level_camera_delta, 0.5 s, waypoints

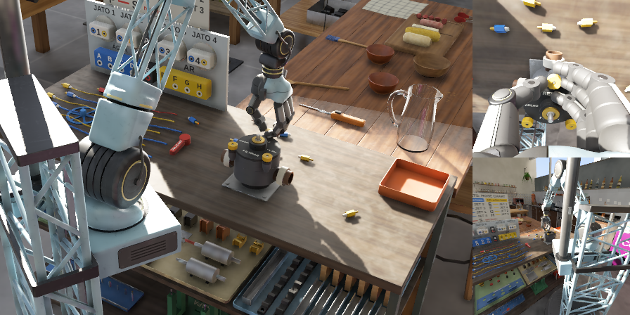R 134 1039 1708, 0 100 0, 89 0 -47, 21, tips 0 -18 173, 30 11 174, 0 27 178, -30 11 174. Base. Camera 2010, 2 56 83, 100 -4 0

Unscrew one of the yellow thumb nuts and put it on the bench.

R501500497500387501485t500516494i500499500m500480494r500498500 B500500500
